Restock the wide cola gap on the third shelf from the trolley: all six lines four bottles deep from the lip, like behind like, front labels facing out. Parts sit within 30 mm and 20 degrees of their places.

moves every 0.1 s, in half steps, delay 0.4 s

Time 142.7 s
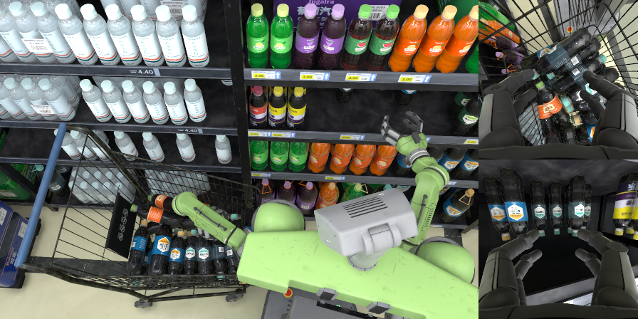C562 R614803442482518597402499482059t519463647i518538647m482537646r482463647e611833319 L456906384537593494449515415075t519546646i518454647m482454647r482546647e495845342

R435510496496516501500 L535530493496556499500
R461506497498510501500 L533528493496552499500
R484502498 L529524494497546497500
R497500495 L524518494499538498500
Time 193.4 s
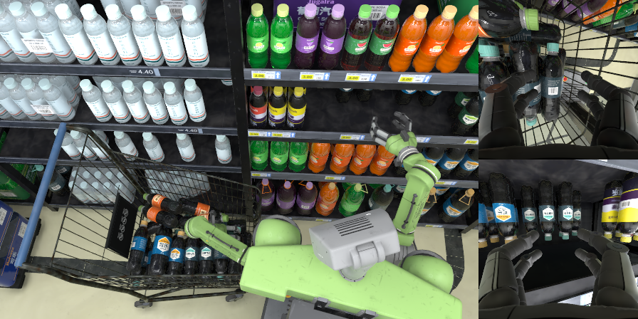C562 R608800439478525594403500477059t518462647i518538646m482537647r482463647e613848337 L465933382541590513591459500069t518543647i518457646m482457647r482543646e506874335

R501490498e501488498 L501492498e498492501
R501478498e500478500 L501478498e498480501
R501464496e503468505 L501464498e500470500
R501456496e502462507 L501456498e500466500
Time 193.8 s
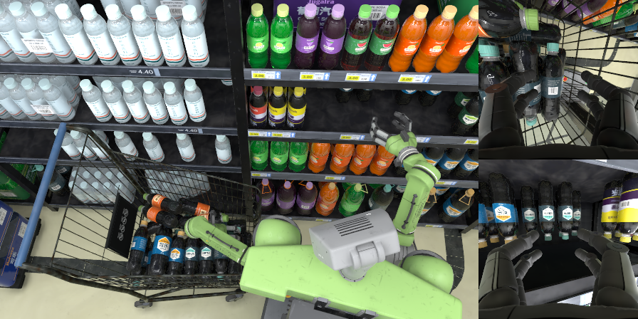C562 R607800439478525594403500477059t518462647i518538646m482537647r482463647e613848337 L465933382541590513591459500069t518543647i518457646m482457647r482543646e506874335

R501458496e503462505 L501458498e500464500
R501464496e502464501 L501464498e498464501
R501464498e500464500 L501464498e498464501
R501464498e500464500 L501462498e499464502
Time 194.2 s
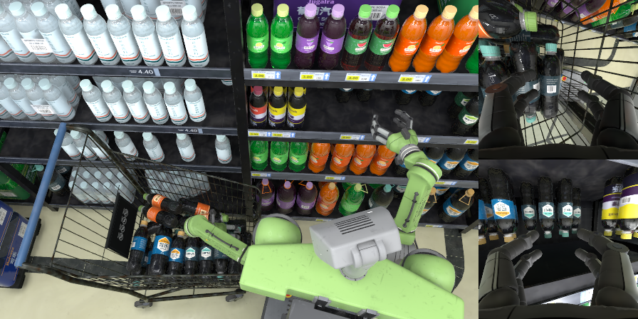C562 R607796439478525594403500477059t518462647i518538646m482537647r482463647e613844337 L465929382541590513591459500069t518543647i518457646m482457647r482543646e506870335

R501462496e500464500 L501462498e500464500
R501464496e500464500 L501466498e500466500
R501464496e500466500 L501466498e498466501
R501464496e502466501 L501464498e499466502
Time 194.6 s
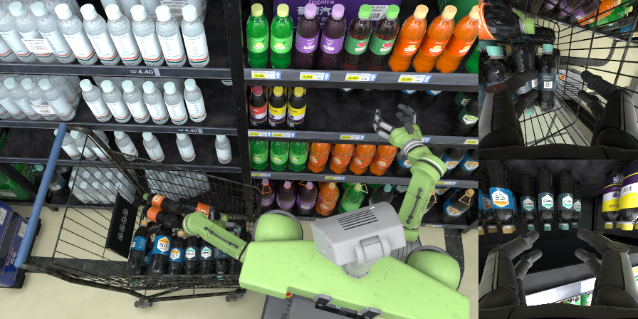C562 R607788439478525594403500477059t518462647i518538646m482537647r482463647e613836338 L465921382541590513591459500069t518543647i518457646m482457647r482543646e506863335

R501466496e500466500 L501464498e500466500
R501466498e500464500 L501464498e500466500
R501466498e500464500 L501466498e500466500
R501464496e502464501 L501466498e500466500
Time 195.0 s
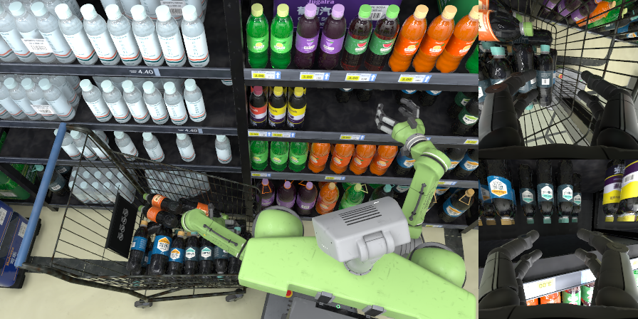C562 R607781439478525594403500477059t518462647i518538646m482537647r482463647e613828338 L465913382541590513591459500069t518543647i518457646m482457647r482543646e506855335

R501470496e501470498 L501472498e500468500
R501480496e500478494 L501482498e498474501
L501492498e500488500
hold
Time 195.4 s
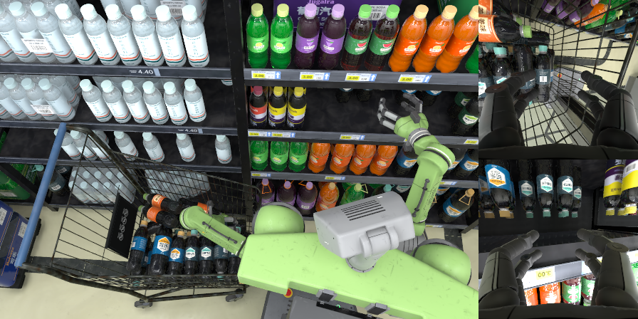C562 R607773439478525594403500477059t518462647i518538646m482537647r482463647e613819338 L465905382541590513591459500069t518543647i518457646m482457647r482543646e506846335

hold
hold
L501500498
L494516500499502496500
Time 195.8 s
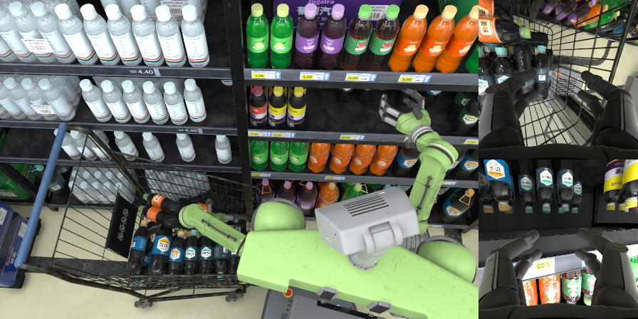C562 R607770439478525594403500477059t518462647i518538646m482537647r482463647e613817337 L465902382541590513591459500069t518543647i518457646m482457647r482543646e506843335

L488538505498502493500
L491568504497502495500
L497590497
L506598493501500502500
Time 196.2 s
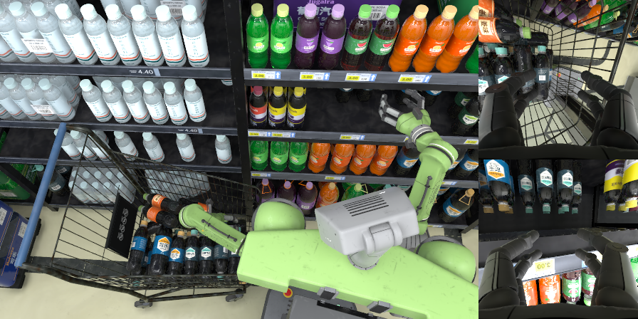C562 R608770439478525594403500477059t518462647i518538646m482537647r482463647e613817337 L465903382541590513591459500069t518543647i518457646m482457647r482543646e506843335

L511592491503498505500
L511572491502498507500
L508550492
L504526495501498504500
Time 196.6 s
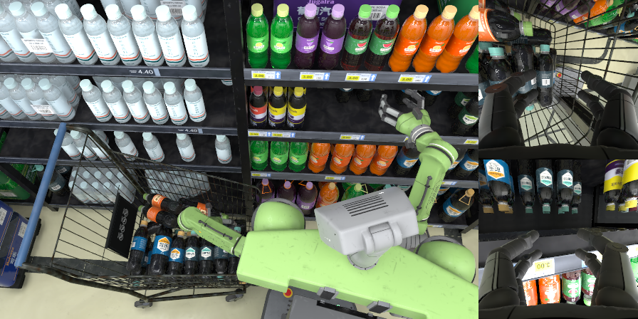C562 R607770439478525594403500477059t518462647i518538646m482537647r482463647e613817337 L464921383545589511589455499069t518543647i518457646m482457647r482543646e501848337

L501510496
hold
L502500499
hold
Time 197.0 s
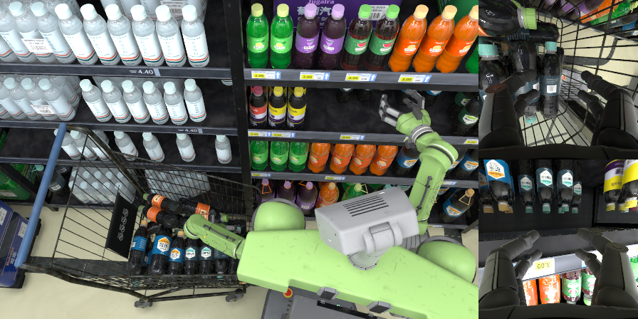C562 R607769439478525594403500477059t518462647i518538646m482537647r482463647e613817337 L465932381542590512591458500069t518543647i518457646m482457647r482543646e501850337

hold
L503508482497502503500t500497500i500503500m500503500r500497500
L506518462493504509500t500495500i500505500m500505500r500495500
L512530443490506512500t500495500i500505500r500495500
L513536433487508515500t500491499i500513498m500513498r500487498
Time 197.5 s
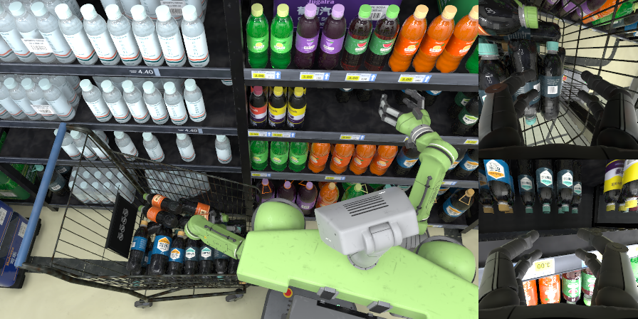C562 R607770439478525594403500477059t518462647i518538646m482537647r482463647e613817337 L465933381541590513591458500069t518543647i518457646m482457647r482543646e502850337

L514540429487508517500t500499500i500501500m500502500r500498500
L514540435487508515500
L512538456491506510500
L511538476494504507500
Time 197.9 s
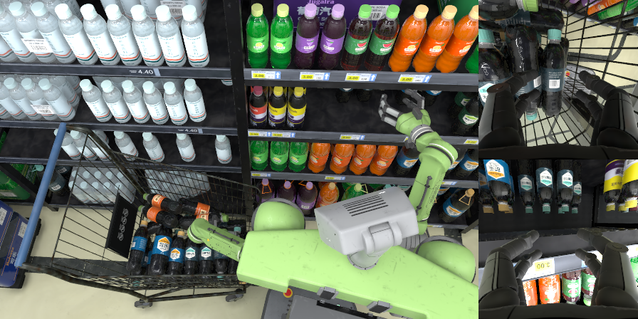C562 R607770439478525594403500477059t518462647i518538646m482537647r482463647e613817337 L467938373536593507593464499059t518538647i518462646m482462647r482538646e508851333

L511536491m500499500r500501500
L509532496
L505522497m500497500
Li500490502m500494501
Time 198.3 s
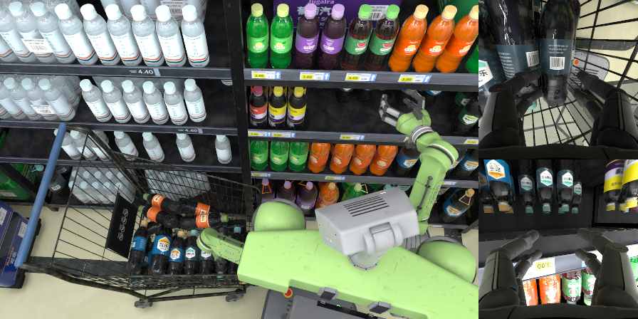C562 R608769439478525594403500477059t518462647i518538646m482537647r482463647e613817337 L469945362529596498596471497058t518537647i518463646m482464647r482536646e512852331

Li500488502m500492501
L502514499i500487502m500492501
Lt500501500i500485502m500490501r500502500
L502520499499498489500t500507500i500477501m500482501r500507500
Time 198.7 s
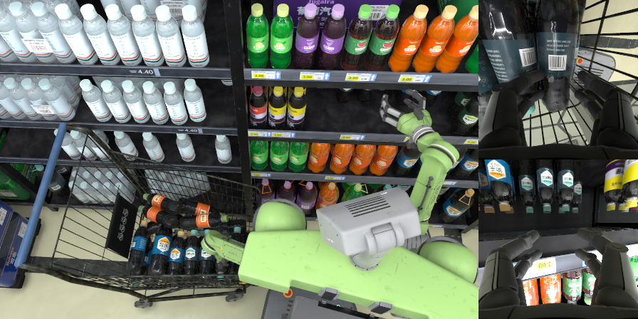C562 R608769439478525594403499477059t518462647i518538646m482537647r482463647e613817337 L470950361525597497597475497051t518537647i518471645m482468646r482537646e513852330

L501526498497496487500t500508500i500472500m500478500r500509500
L499522498i500470499m500476500
R491500502 L496518499t500503500i500468499m500476499
L494516500i500469498m500477499
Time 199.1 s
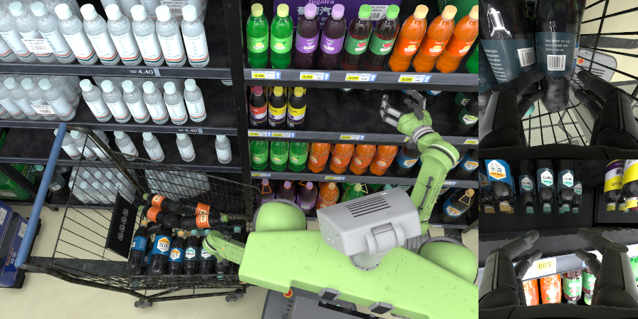C562 R608770439478525594403499477059t518462647i518538646m482537647r482463647e613817337 L471950361524597498597476496053t518538647i518469646m482467646r482538646e514852330

Li500470498m500479499
Li500471498
L496516501
hold
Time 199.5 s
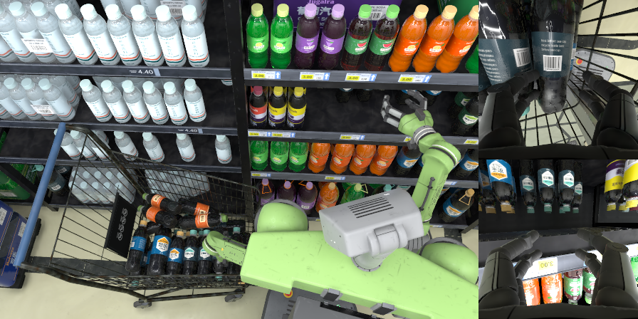C562 R609770439478525594403499477059t518462647i518538646m482537647r482463647e613817337 L471950360525597497597474498067t518545647i518462646m482458646r482545646e513852330

L498516499m500491499
Li500482498m500494499
Li500484498m500496500
L500518500i500485499m500498500
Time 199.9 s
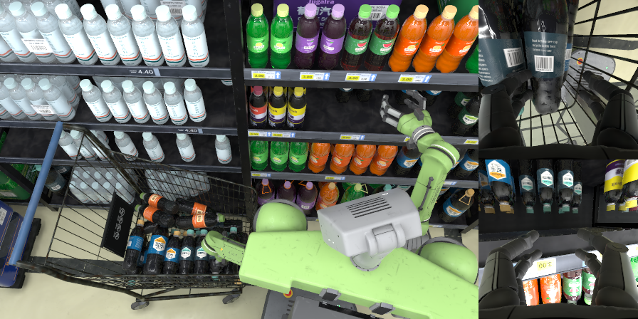C562 R608770439478525594403499477059t518462647i518538646m482537647r482463647e613817337 L470950361525597498597475498080t518546647i518450646m482447646r482546646e512852331

Li500486499m500499500
L500516500i500486499m500501500
Li500487499m500502500
Li500488500m500503501
Li500488500m500504501
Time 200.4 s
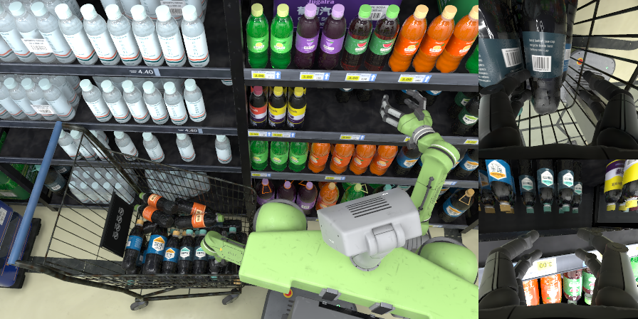C562 R609770439478525594403499477059t518462647i518538646m482537647r482463647e613817337 L469950360525597498597475498081t518546647i518449646m482446646r482546646e512852331

Li500489500m500505501
L504520499m500506500
L506522500i500489500m500506500
Li500489500m500507500
L508524500
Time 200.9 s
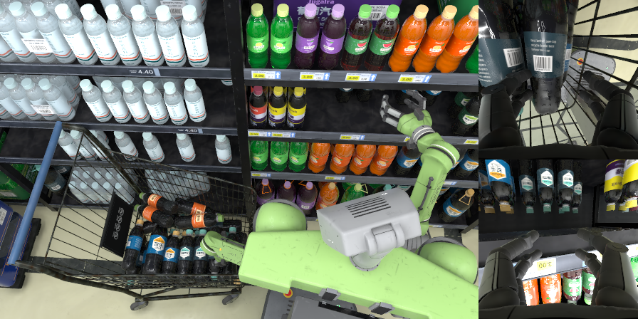C562 R608770439478525594403499477059t518462647i518538646m482537647r482463647e613817337 L469950361525597498597474498079t518546647i518451647m482449647r482546646e512852331

Li500489500m500508500
Li500489500m500508501
L509522498m500508501
Lm500509501
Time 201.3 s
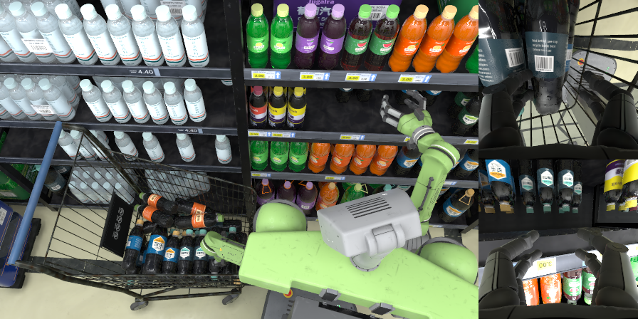C562 R608769439478525594403499477059t518462647i518538646m482537647r482463647e613817337 L469951361524597498597475498077t518546647i518453647m482450646r482546646e512852331

hold
Lm500510500
Lt500498500i500494500m500504500r500497500e468496516
Lt500492500i500498500m500501500r500491500
Lt500489500i500499500m500500501r500488500
Lt500488500m500499500r500488500
Lt500488500i500499501m500499500r500488500
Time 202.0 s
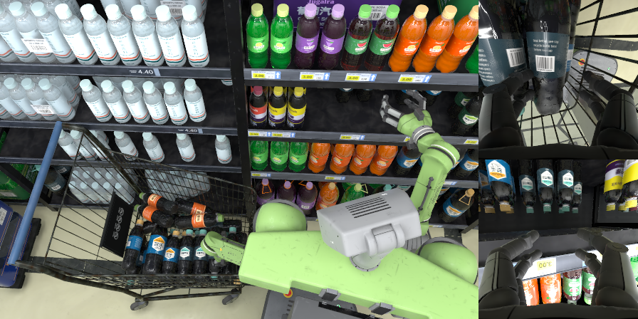C562 R608770439478525594403499477059t518462647i518538646m482537647r482463647e613817337 L469951361524597499597476498076t518546647i518454647m482452647r482546646e512852331

Lt500488500r500488500
Li500502501m500501500r500492500
Lt500497498i500511500m500511500r500495498
hold
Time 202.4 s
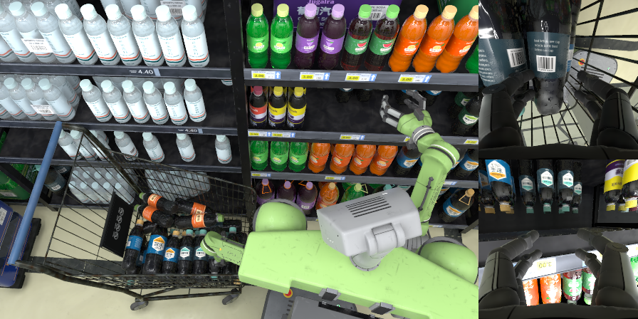C562 R608770439478525594403499477059t518462647i518538646m482537647r482463647e613817336 L468951361524597498597476498064t518535647i518455646m482452646r482535646e512852331

Lt500501499i500509501r500499499
hold
hold
hold
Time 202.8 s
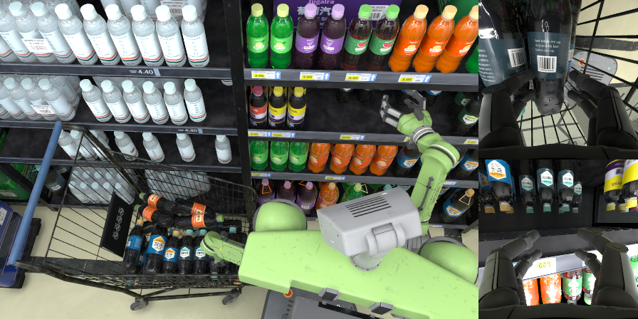C562 R608770439478525594403499477059t518462647i518538646m482537647r482463647e613817336 L468951361524597498597476498050t518524646i518457645m482454646r482524646e511852331

hold
hold
hold
hold
hold
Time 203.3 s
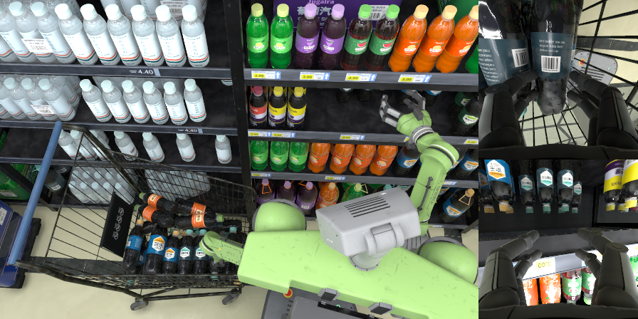C562 R608769439478525594403500477059t518462647i518538646m482537647r482463647e613817336 L467951361524597498597476498048t518525645i518461645m482458646r482523645e511852331

hold
hold
hold
hold
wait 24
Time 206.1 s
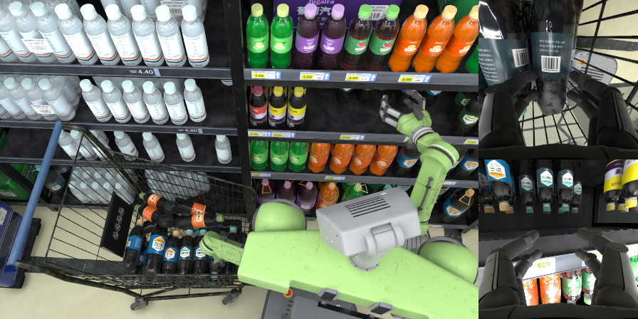C562 R608769439478525594403500477059t518462647i518538646m482537647r482463647e613817336 L468951361524597498597475498047t518525645i518461645m482458646r482523645e511852332

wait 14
L518518497
L515504498
L513488497
L507472498497502489500
L500456500
L491434502t500496500i500509500m500507500r500495500
L485418500t500494499i500508499m500508499r500493499
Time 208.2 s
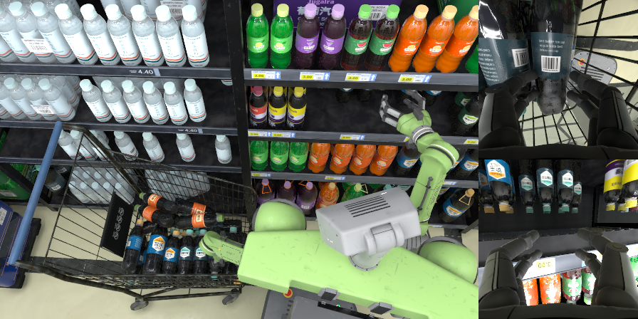C562 R608770439478525594403500477059t518462647i518538646m482537647r482463647e613817336 L468950361526597498597474498048t518525645i518460646m482458646r482523645e511852331

L484412500t500493499i500509498m500509499r500492498
L484416500t500500502i500502501m500502501r500501502
L487432501t500502502i500503501m500505501
L491452502i500503501m500509501
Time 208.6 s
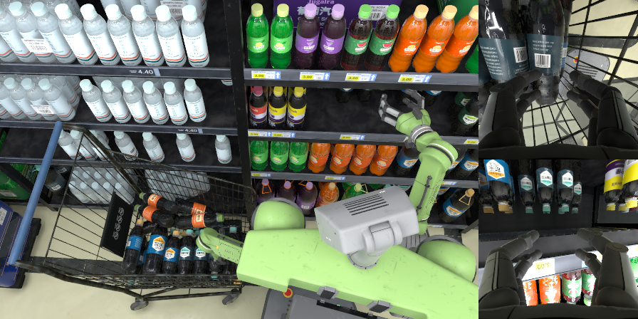C562 R608770439478525594403500477059t518462647i518538646m482537647r482463647e613816336 L468942361529596497596471498041t518524645i518467646m482463646r482522645e512850331

L496474501i500504500m500505500
Li500504500m500505500r500501500
Lt500496499i500505499m500506498r500494498
Lt500484494i500522492m500524491r500477490
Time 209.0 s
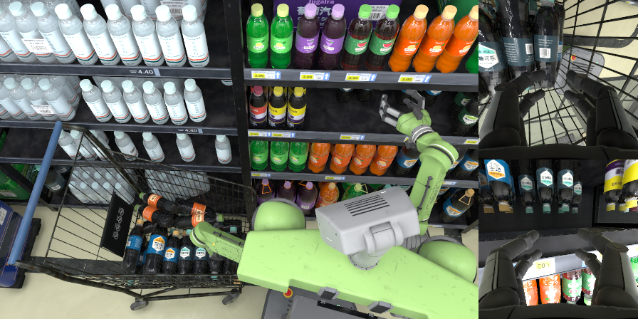C562 R608770439478525594403500477059t518462647i518538646m482537647r482463647e613816336 L465925361529596497596471498031t518520646i518473646m482470646r482519646e514848330

Lt500501500i500501500m500501500r500502500
Lt500506502i500496502
L500502506t500513503i500486504m500485504r500517505
L500510521t500513501i500486502m500486502r500515502
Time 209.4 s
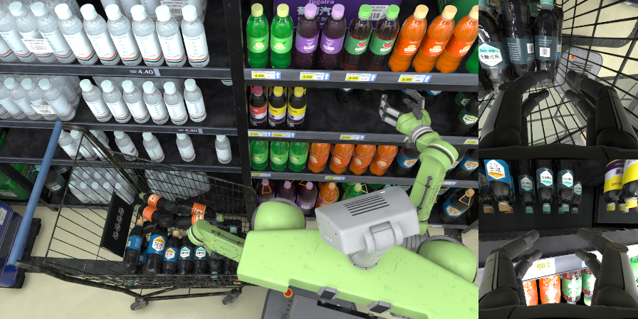C562 R608770439478525594403500477059t518462647i518538646m482537647r482463647e613816336 L464922362530595497595470498026t518520646i518478646m482478646r482519646e513847330

L502520544t500515501i500484501m500484501r500516501
L503528563501500502500t500517500i500483500m500482500r500518500
L502532575t500516500i500483500m500483500r500517500
L501532577501500502500
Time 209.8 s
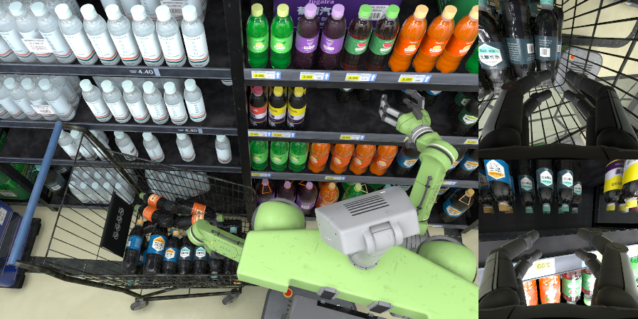C562 R608770439478525594403500477059t518462647i518538646m482537647r482463647e613816336 L464922363530595496595470498028t518523646i518478646m482478646r482522646e512847331

L502526567503500503500
L503520549
L503512528
L501504513
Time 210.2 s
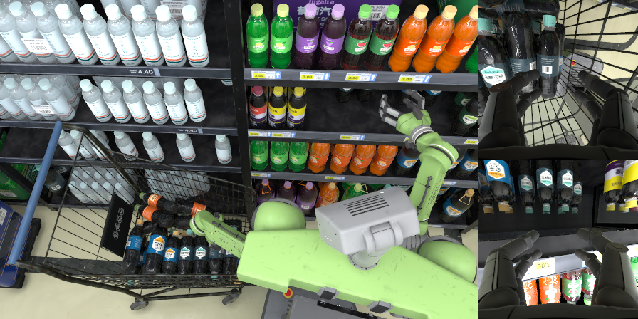C562 R608770439478525594403500477059t518462647i518538646m482537647r482463647e613816336 L464928377529596496596471498069t518543647i518458647m482458647r482542647e505848336

L501500502
hold
hold
hold
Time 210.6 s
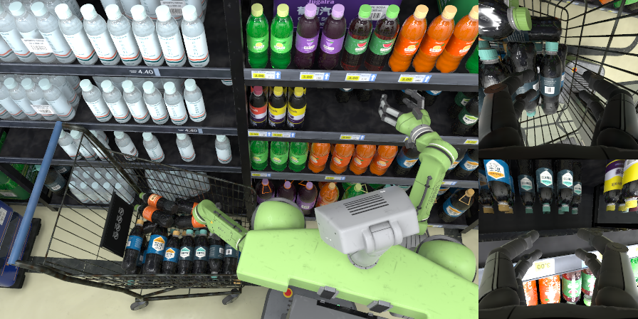C562 R607770439478525594403500477059t518462647i518538646m482537647r482463647e613817336 L465932386528596497596472498075t518546647i518454647m482454647r482545647e502848339

L495498496501510502500t500495500i500504500m500505500r500495500
L489498495505520504500
L483498493509530505500t500495500i500505500m500505500
L479496492511540505500t500496500i500505500m500504500r500496500
L473494492511548505500t500496499i500505499m500505499r500494499
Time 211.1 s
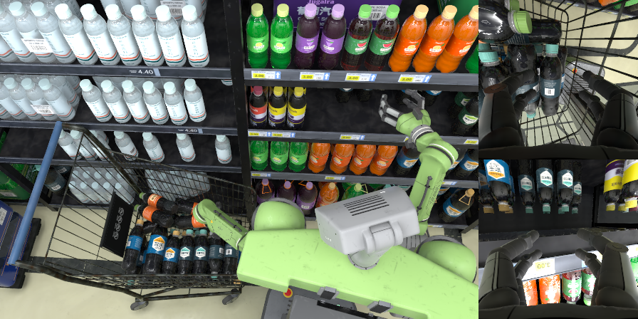C562 R608770439478525594403500477059t518462647i518538646m482537647r482463647e613817336 L465932386528596497596472498075t518546647i518454647m482454647r482545647e502848339

L469494491513554506500t500486497i500520496m500521496r500479496
L467494491513556506500t500497500i500505500m500505500r500496500
L470494489513556506500t500503501i500496501m500495501r500505501
L470492489511556505500
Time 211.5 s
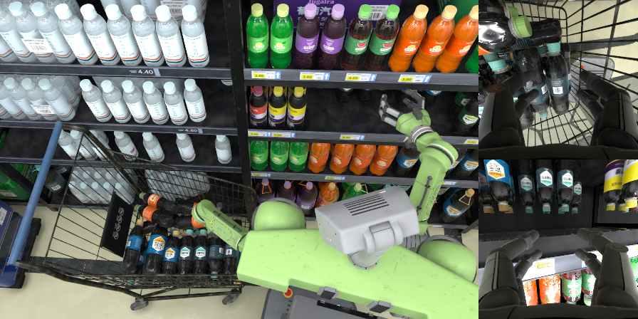C562 R608770439478525594403500477059t518462647i518538646m482537647r482463647e613817336 L461932385524597497593476472063t518539647i518460647m482460647r482539647e502848339

L472492490511558505500
L472492490511556505500
L472492490511556505500t500501500
L469492491511556505500r500501500
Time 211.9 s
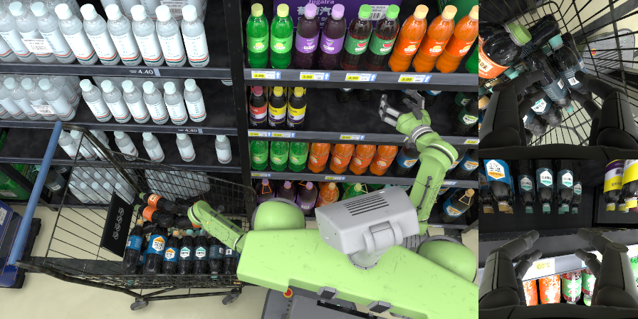C562 R607770439478525594403500477059t518462647i518538646m482537647r482463647e613817336 L454931383519598498575484435054t518536646i518465647m482466646r482534646e500849340

L469492491513558506500
L469490491512558508500
L472490490510558507500
L472492490509556507500
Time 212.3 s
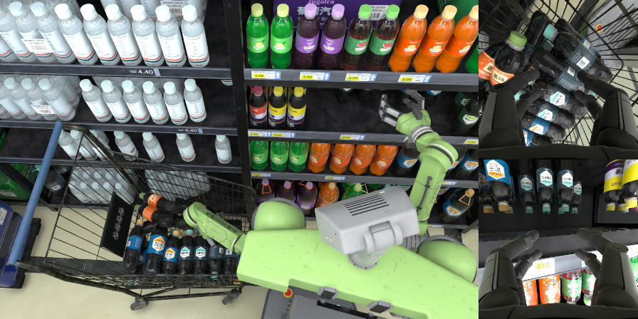C562 R607770439478525594403500477059t518462647i518538646m482537647r482463647e613817336 L448930382515599498547491412059t518537647i518462647m482462647r482537647e500849340

L469492491510556507500
L467492491510556507500
L469492491510556507500
L470492489510558509500
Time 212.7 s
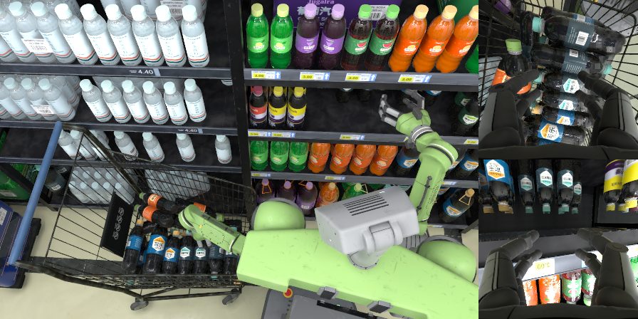C562 R607770439478525594403500477059t518462647i518538646m482537647r482463647e613817336 L442928381511599501507500400059t518538647i518462647m482462647r482538647e498849339

L470490489510558509500
L472492490510556509500
L472492490510556509500
L472494488509556511500
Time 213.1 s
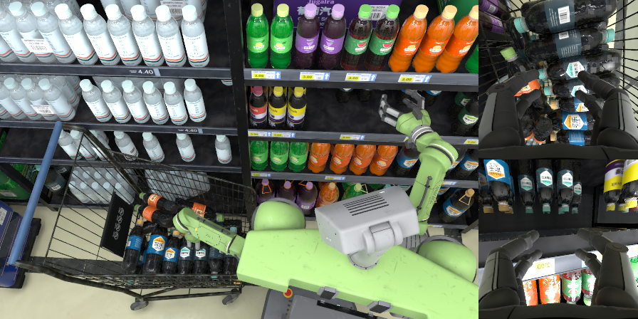C562 R607770439478525594403500477059t518462647i518538646m482537647r482463647e613817336 L434927379507600505462508408059t518538647i518462647m482462647r482538647e496849339

L472492490509556511500
L474494489509558511500
L474494489509556511500
L472494488509556511500
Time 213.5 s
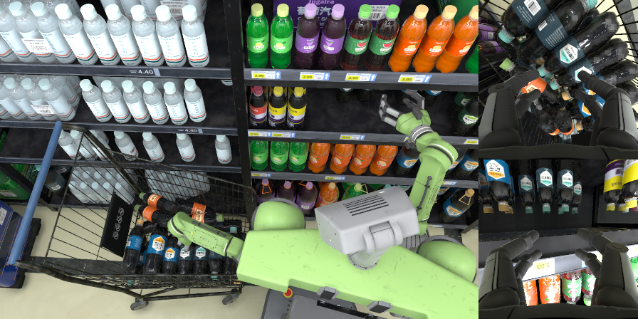C562 R607770439478525594403500477059t518462647i518538646m482537647r482463647e613817336 L428925377505599510432510428059t518538647i518462647m482462647r482538647e494849339

L474494489509556511500
L478496490509552511500
L480496488508544508500
L484496491506532508500
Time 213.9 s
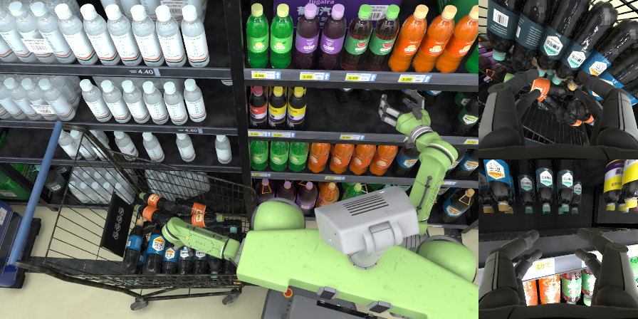C562 R607770439478525594403500477059t518462647i518538646m482537647r482463647e613817336 L421924375502599516406507467059t518538647i518462647m482462647r482538647e491849339

L490496493505522505500
L497498495503512503500
hold
hold
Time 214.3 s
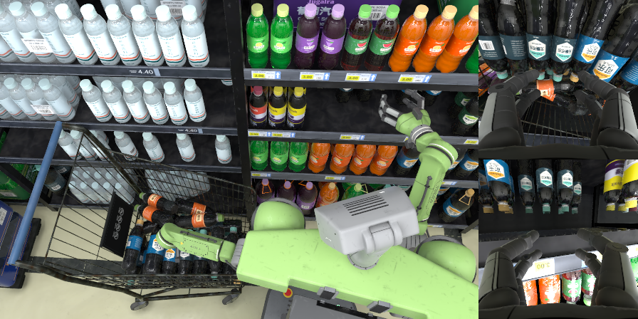C562 R607770439478525594403500477059t518462647i518538646m482537647r482463647e613817336 L417924374502598521400503499059t518538647i518462647m482462647r482538647e488848338

hold
hold
L501500498
R503508497e501512504 L501508498e500514500
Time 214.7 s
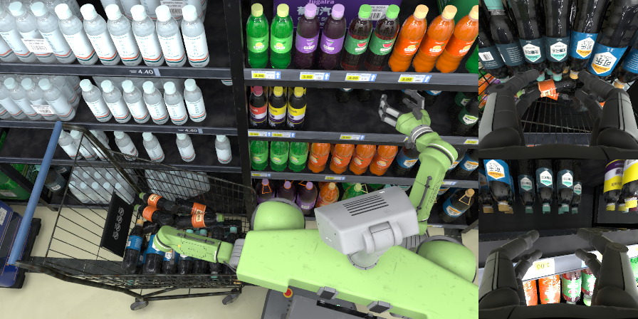C562 R607770439478525594403500477059t518462647i518538646m482537647r482463647e613817336 L415923373502597523400500509059t518538647i518462647m482462647r482538647e487848338

R503524497e501528504 L502524499e502532501
R503542497e501542504 L502540499e502548501
R501550496e499550502 L501548498e500552500
R501552498e500552500 L501552498e500550500
R501546496e500546500 L501548498e500548500
R503536497e501538502 L502536499e502542501
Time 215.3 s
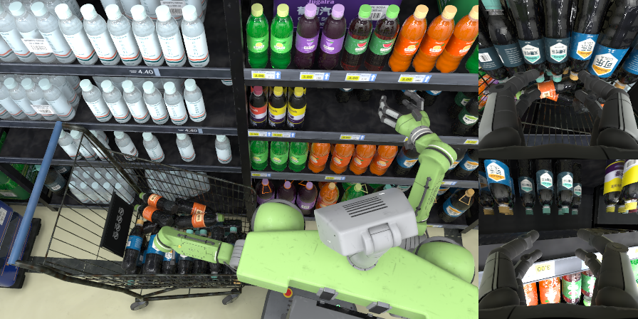C562 R607772439478525594403500477059t518462647i518538646m482537647r482463647e613819337 L415926373502597523400500509059t518538647i518462647m482462647r482538647e487851338

R503518497 L501516498e502524501
hold
hold
hold
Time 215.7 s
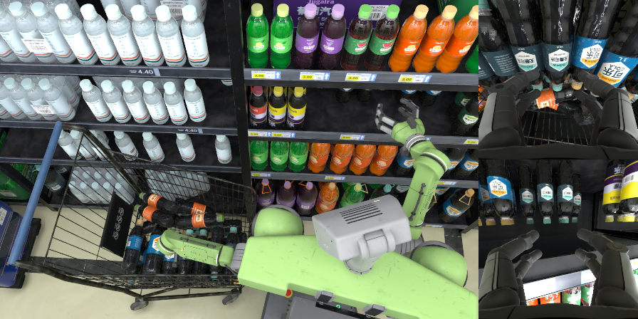C562 R607784439478525594403500477059t518462647i518538646m482537647r482463647e613832337 L415938373502597523400500509059t518538647i518462647m482462647r482538647e487864338

R501500496
Lt500499500i500501500m500501500r500499500
L504502509504500501500t500493500i500507500m500507500r500493500
L505506526511500499500t500488500i500512500m500512500r500488500
